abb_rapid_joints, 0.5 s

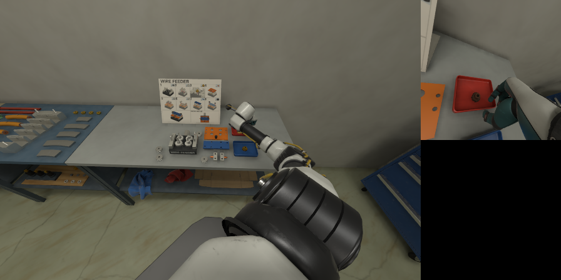R joints 4 53 81 17 -76 75, 387 -660 81, 1 -1 -100, 22 -98 1, 11, tips 15 28 124, 15 66 126, 7 43 68, -10 40 61, -22 40 55. Torso joints 432. Base. Head -43 47. Camera 51 -61 675, 50 -46 -73, -68 -74 0
MoveAbsJ [4.2,52.8,81.0,16.5,-76.5,75.1], vmax, fine, tool0;
g_MoveTo 11.1;
Set_thumb [15.2,28.4,123.9];
Set_index [15.2,66.2,125.5];
Set_middle [6.8,42.6,67.7];
Set_ring [-9.7,40.2,60.8];
Set_little [-21.6,40.1,55.5];
Set_torso [432.1];
Set_base [0.0,0.0,0.0];
Set_head [-42.6,47.0];

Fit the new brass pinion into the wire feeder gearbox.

MoveAbsJ [-5.6,51.7,98.0,16.8,-104.1,111.3], vmax, fine, tool0;
g_MoveTo 11.5;
Set_thumb [15.4,29.0,123.9];
Set_index [15.3,65.4,125.5];
Set_middle [6.4,43.5,72.9];
Set_ring [-9.7,40.7,66.0];
Set_little [-21.7,40.0,58.2];
Set_base [-0.1,0.1,0.0];
